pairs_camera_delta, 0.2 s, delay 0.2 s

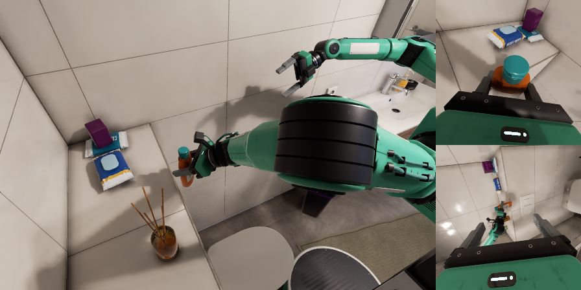R 244 -232 849, -80 60 -2, 39 53 75, 110. L -119 65 735, -82 24 52, 24 -68 70, 62. Camera 634, -1 -73 -68

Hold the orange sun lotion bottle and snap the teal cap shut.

R: position x=+0 y=+0 z=+0 | L: position x=-75 y=+47 z=-67 rotation rx=-0.5 ry=-12.0 rz=-11.0 grip=-10
